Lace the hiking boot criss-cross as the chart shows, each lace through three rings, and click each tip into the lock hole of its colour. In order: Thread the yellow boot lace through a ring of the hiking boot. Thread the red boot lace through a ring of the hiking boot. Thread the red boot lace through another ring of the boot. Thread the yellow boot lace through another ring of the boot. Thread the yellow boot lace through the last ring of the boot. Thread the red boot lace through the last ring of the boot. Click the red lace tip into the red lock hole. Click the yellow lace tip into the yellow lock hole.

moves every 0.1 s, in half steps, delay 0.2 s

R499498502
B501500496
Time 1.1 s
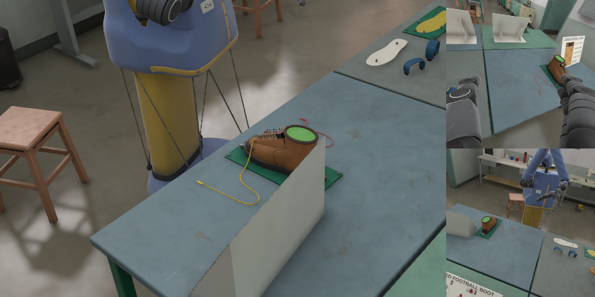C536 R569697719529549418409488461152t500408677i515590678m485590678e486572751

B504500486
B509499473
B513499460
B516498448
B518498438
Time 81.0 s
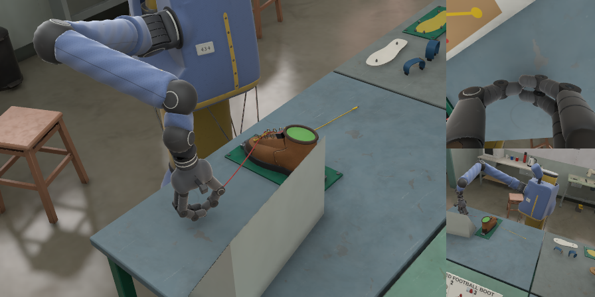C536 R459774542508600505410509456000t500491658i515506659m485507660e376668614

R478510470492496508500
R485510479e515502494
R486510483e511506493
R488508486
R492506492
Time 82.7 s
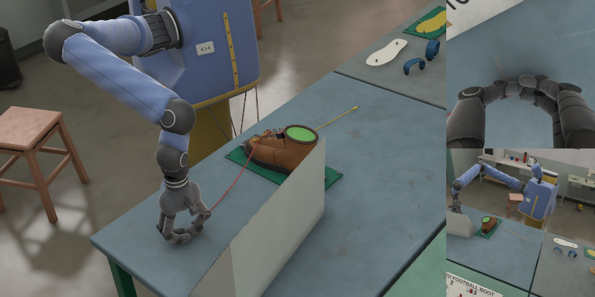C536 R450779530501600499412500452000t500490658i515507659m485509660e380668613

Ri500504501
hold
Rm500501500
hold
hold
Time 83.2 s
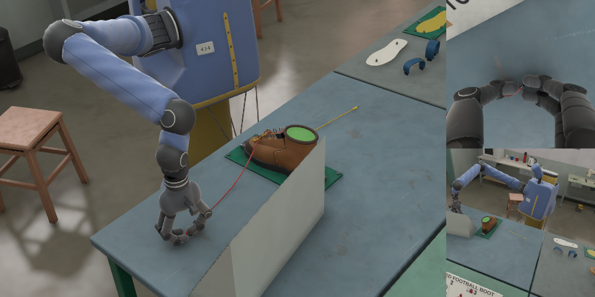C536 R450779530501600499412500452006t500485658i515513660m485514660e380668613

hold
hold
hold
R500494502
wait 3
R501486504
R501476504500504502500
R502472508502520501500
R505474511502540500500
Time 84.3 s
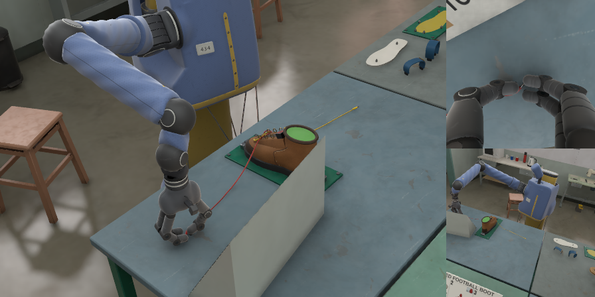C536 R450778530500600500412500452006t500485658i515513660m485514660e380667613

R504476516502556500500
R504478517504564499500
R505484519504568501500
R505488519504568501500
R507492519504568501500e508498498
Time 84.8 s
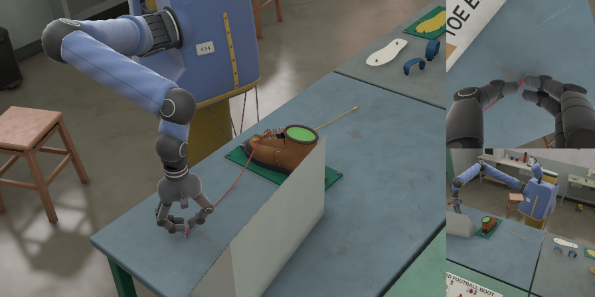C536 R451772533501600502400501497006t500485658i515513660m485514660e378669613

R505494519505570503500e513486503
R507494519505570503500e508500498
R504498517504564501500e499514494
R500500510502538501500e501514494
hold
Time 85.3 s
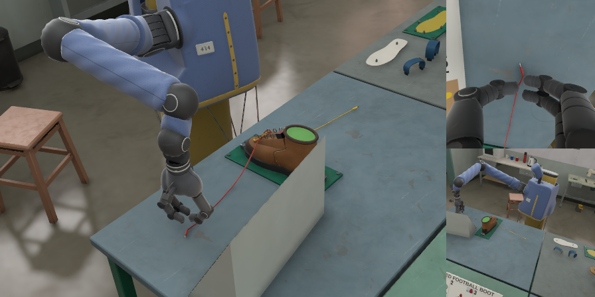C536 R452771538501600505419498558006t500485658i515513660m485514660e378668613

R503496503500502500500
hold
hold
R495516497500502500500
R490532494500506500500
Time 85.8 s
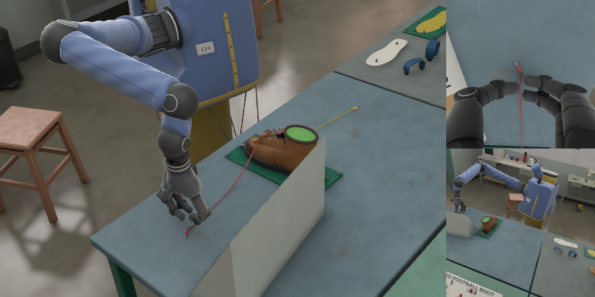C536 R452771539501600506426497567006t500485658i515513660m485514660e377668613

R490532494
R495522497498502500500
R500516500
R500514502
R500508502
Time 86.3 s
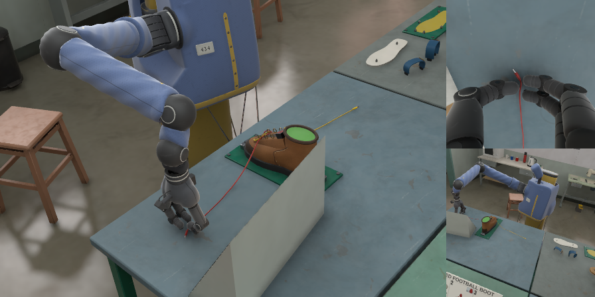C536 R451779537501600505428497569006t500485658i515513660m485514660e376673611

hold
hold
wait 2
R501498504
hold
R500498502
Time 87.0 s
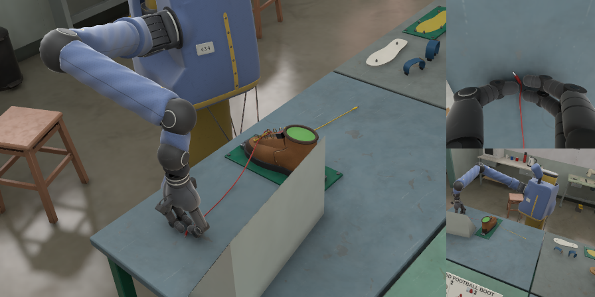C536 R451781537501600505428497569006t500485658i515513660m485514660e376674611

R500498502
R501500504
hold
hold
Ri500501501
Rt500499501
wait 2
Rt500504501i500496501m500495501
Rm500495500
Rt500505500i500495500m500495500
R500498502t500504500i500495500m500496500
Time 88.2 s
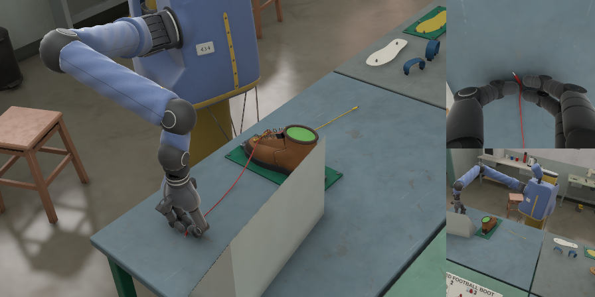C536 R451781537501600505428497569003t500486659i515512660m485512660e376674611

Rt500501499i500499499m500498499
Rt500502499i500498499m500497499
Ri500498499
R501498504t500502499m500498499
hold
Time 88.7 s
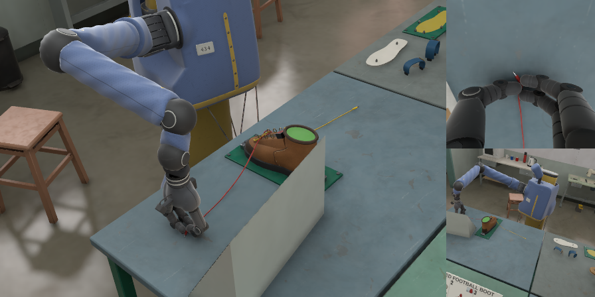C536 R451781537501600505428497569000t500490658i515508659m485507660e376674611

hold
hold
hold
R502492501
R502486501
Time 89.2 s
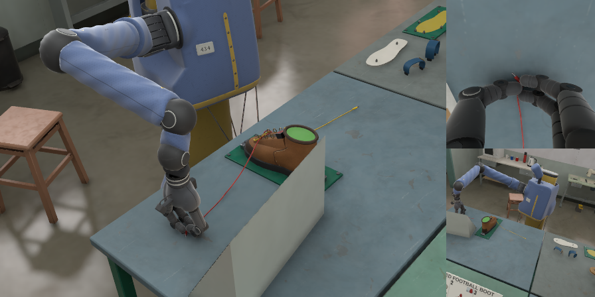C536 R451781537501600505428497569000t500491658i515508659m485506659e376674611

R500480502
R499474502t500502499
R500464502
R501458504
R501470504
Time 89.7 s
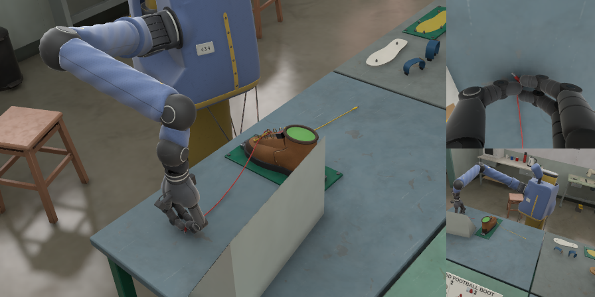C536 R451776537501600505428497569000t500491658i515508660m485506659e376672612

hold
hold
hold
hold
R527466535495474505500
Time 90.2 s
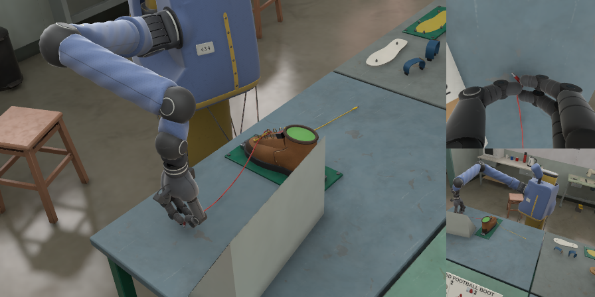C536 R451773537501600505428497569000t500491658i515508660m485506659e377670612

R554436567490446509500
R568420582488434509500i500498499e523434527
R563426581488434511500e524434529
R561430580488436511500e524440529
R561434580488436511500e527440533
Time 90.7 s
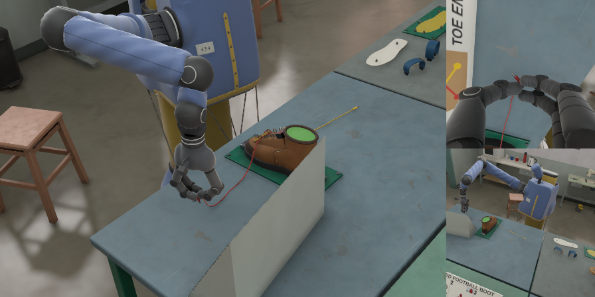C536 R463758552494600495405496531000t500491658i515508660m485506659e380656619

R563442581491434515500e542420545
R566452585492432516500e555420546
R569466586493432520500e562438536
R567480587494432524500e569452528
R568488584496432526500e573454527
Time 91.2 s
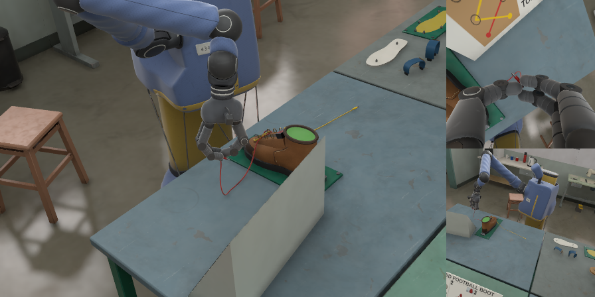C536 R480744574488597479406482470000t500491658i515508659m485506659e392636631

R569488586496432526500
R570492590494434526500
R570498590496438526500
R568504584497448523500e586472530
R564510577499458521500e589474534
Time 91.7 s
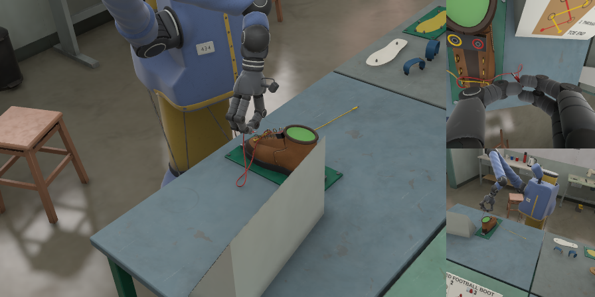C536 R498742597482592464449460424000t500491658i515508659m485506659e413624640

R550514562498466519500e577474539
R531516542499474515500e558474541
R501518514e521488519
R482516492500496500500e490504492
R483510488e484508483
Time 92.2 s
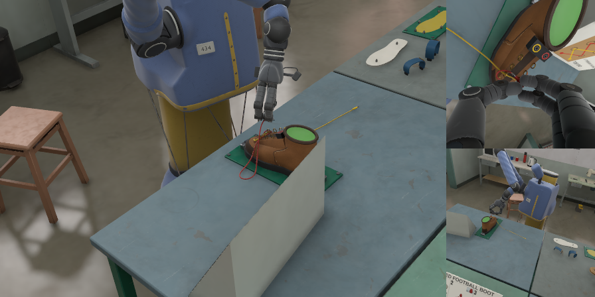C536 R508746610480588457479453414000t500491658i515508659m485506659e431617651

R495502497e494506491
hold
hold
hold
R505508495502500500500
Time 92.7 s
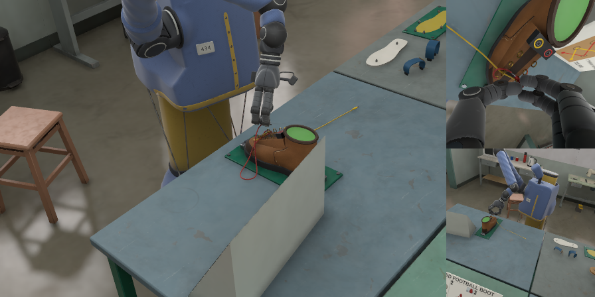C536 R506748609481588457479453414000t500491658i515508659m485506659e429617650

R508516490504500501500
R508516492504500501500
R508512498
hold
hold
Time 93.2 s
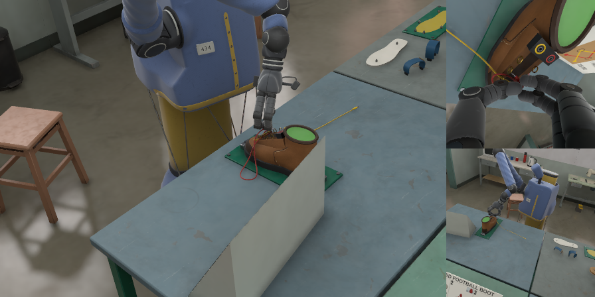C536 R508752607480589459479456413000t500491658i515508659m485506659e431620647

hold
hold
hold
R502500501498502499500
R503502503497506497500
R505502505
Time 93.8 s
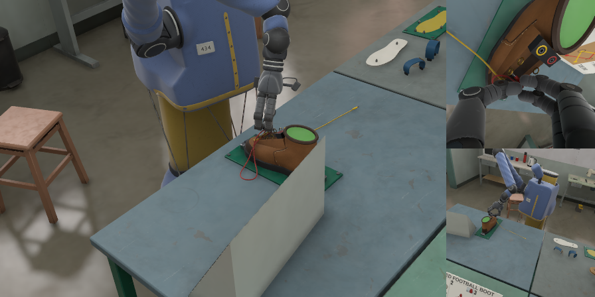C536 R508752607481589459479455413000t500491658i515508659m485506659e431620647

R508500506
R510500508
R510502508
R510502506
R508500506
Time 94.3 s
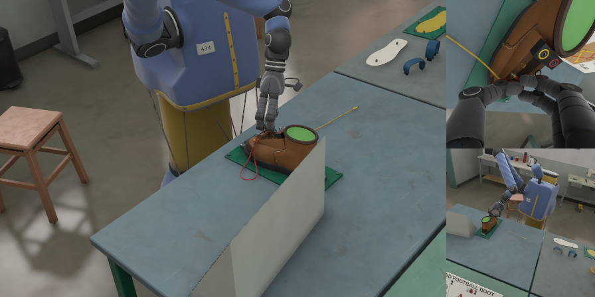C536 R510753608481589459476455414000t500491658i515508659m485506659e433621646

R505500505
hold
hold
hold
Rt500501500i500499500
R503498503t500499500i500501500m500501500
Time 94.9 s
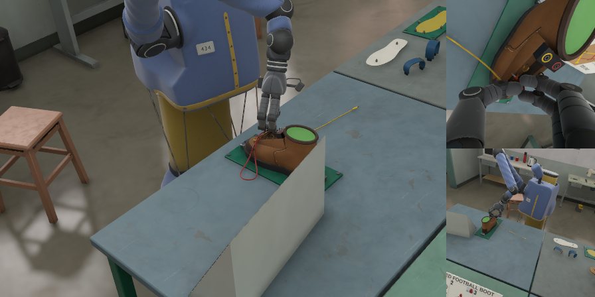C536 R511754608481589459476455414000t500492658i515508659m485506659e434621646

Rt500497500i500502500m500502500
Rt500496500i500504500m500504500
Rt500495500i500505500m500505500
Rt500495501
R500498502t500495501i500502500
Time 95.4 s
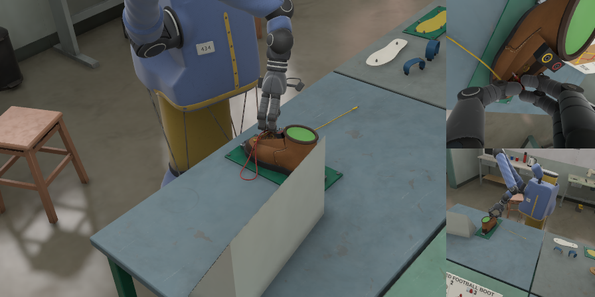C536 R511754608481589459476455414000t500489657i515511659m485509659e434621646

hold
hold
Rt500499501
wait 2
R499494504
R495488505498500500500t500500501
R494480508t500501500m500501500
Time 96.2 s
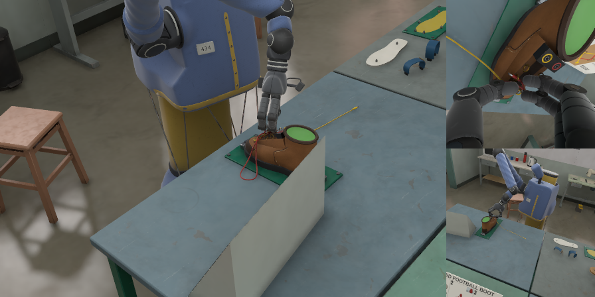C536 R511753608481589459476455414005t500485658i515513659m485512659e434621646

R492476510498504499500
R497478513491518490500m500502501
R504484517483534480500i500501501e505492511
R511492520475548473500
R517500518470556470500
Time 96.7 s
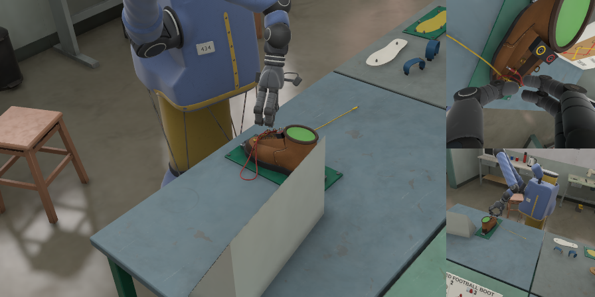C536 R509749610482588456466452419005t500485658i515513659m485513660e432618650

R518506516470560468500t500499500e562486536
R518506516469560466500e568480549
R517502520468556463500e555492532
R516506517469554458500e548500521
R516508515469552456500e560488545
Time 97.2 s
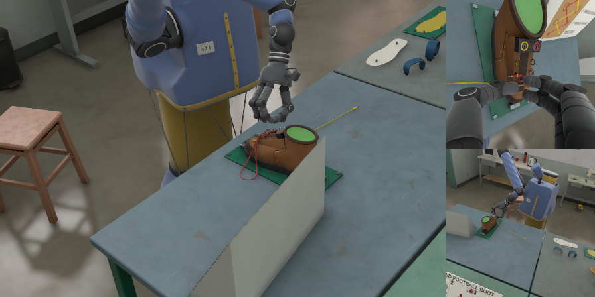C536 R514749614480580443419454465007t500485658i515514660m485514660e447615658

R518506516469552456500e568492549
R519506518469552456500e565506529
R518510516468550454500e565514523
R518510514468546454500e571502553
R518508516468542452500e569502555
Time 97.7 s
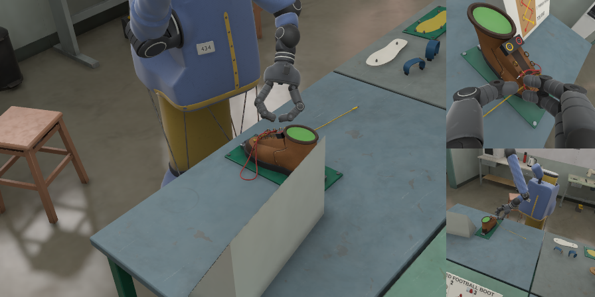C536 R518752618480570431402491520007t500484658i515514660m485514660e463615669

R519508518467542450500e566514533
R518510514470542452500e562524518
R512506507480526468500e541520508
R505500505493510489500e517508502
hold
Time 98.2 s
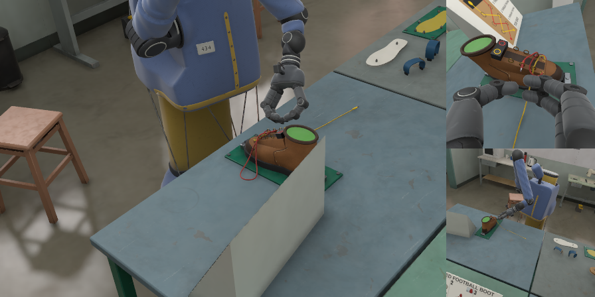C536 R523754621479559422422538550007t500484658i515514660m485514660e477617678

R499498502500500500500
hold
R498496499
R475478473
R449460445498498500500
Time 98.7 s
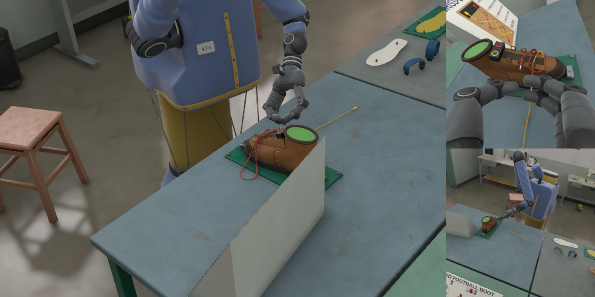C536 R523755621479558421426543552007t500484658i515514660m485514660e479617679

R441456436e423476472
R447462443498498500500e433480477
R463472458e450488479
R476484469e467496481
R490502478
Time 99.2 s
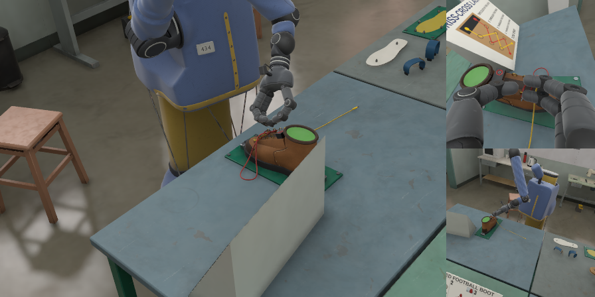C536 R511746607480557421425543550007t500484658i515514660m485514660e461612672

R501516485
R506520492
R508516498
R509506504
R508500508
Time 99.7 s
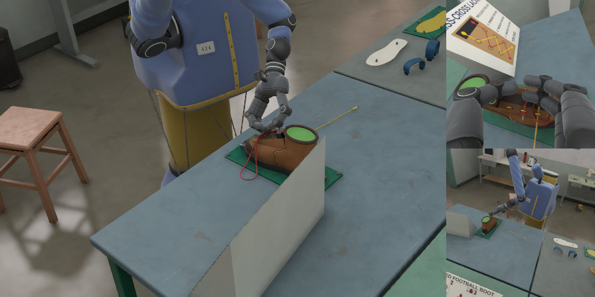C536 R509749601479557420425543550007t500484658i515514660m485514660e462614669

R509498510
R509500510
R508500508
R508498508
hold
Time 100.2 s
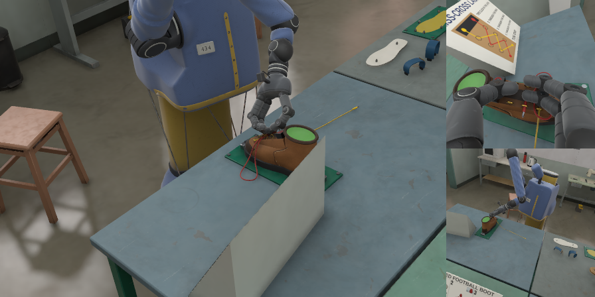C536 R511750603479557420425543550007t500484658i515514660m485514660e464615669

hold
R499494504
R499492504
R497490505
R497488505
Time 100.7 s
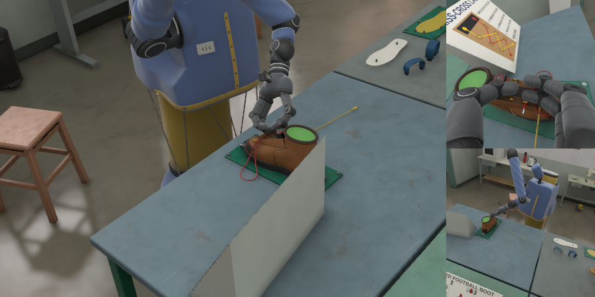C536 R512749604480557420425544550007t500484658i515514660m485514660e464615670

R494482508
R492476510e484486512
R503478520501508494500e500490516
R520486530499520488500e523500517
R541504541497532480500e566508541
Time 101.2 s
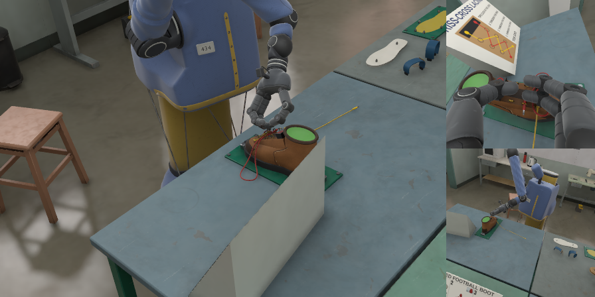C536 R510745605479557420426544551007t500484658i515514660m485514660e462612673

R559520547496542474500e591518552
R572536550493546473500e604540530
R573550546493546473500e602558504
R548538527496530483500e566546494
R517512510
